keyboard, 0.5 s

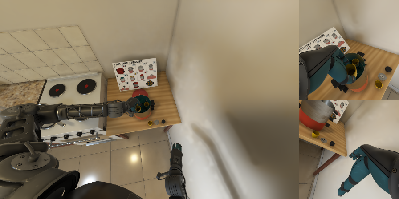R 165 763 -23, 20 98 8, 23 -13 96, 96, tips 15 -12 123, 21 106 124, 4 106 125, -13 107 122. L -84 666 268, 24 97 -8, -30 0 -95, 21, tips 15 -21 124, 16 -69 125, 7 -44 65, -10 -42 57. Base. Head 25 63. Camera 1740, 0 89 45, 100 0 0

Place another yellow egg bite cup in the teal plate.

L> d15 f25 w23 e21 x15
